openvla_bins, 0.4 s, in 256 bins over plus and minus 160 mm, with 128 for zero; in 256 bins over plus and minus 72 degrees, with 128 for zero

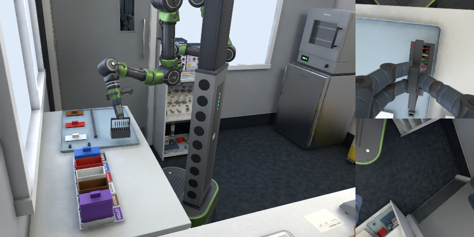R -62 -242 1954, -46 81 36, -89 -44 -13, 126, tips 0 -75 146, 12 74 147, -12 74 147. L -275 -14 1377, 6 80 59, 34 54 -77, 5, tips 0 10 143, 12 -12 146, -12 -11 146. Base. Camera 746, 7 -90 -43

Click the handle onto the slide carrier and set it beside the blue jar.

128 128 128 128 128 128 255 128 128 128 128 128 128 128 128 128 87 149 67 128 128 127 0 128 128 128 128 128 128 128 128 128 128 128 128
